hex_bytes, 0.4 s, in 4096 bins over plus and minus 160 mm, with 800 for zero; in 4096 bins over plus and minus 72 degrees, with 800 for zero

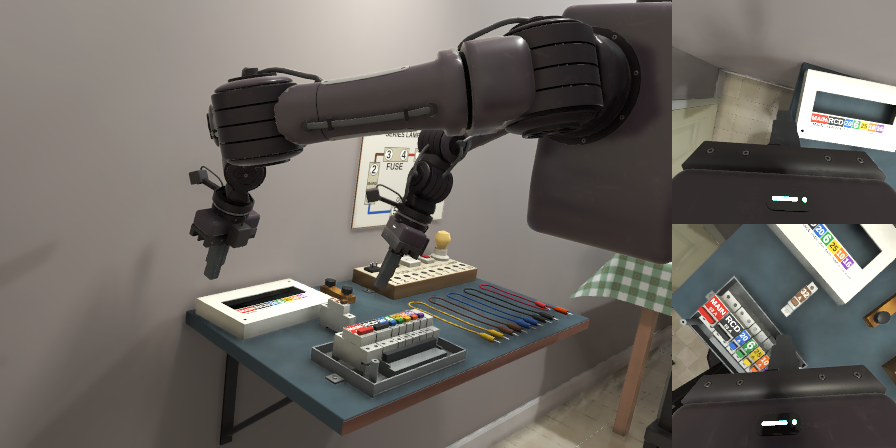R 126 339 1049, -31 95 -5, -15 1 99, 0. L -182 334 990, -22 95 20, 61 -2 79, 0. Base. Camera 458, 3 22 97, 99 -12 0

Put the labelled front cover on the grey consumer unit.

A15CCA8AE726803AA7FFF7BE8ADAC67F2800884FFF800800800
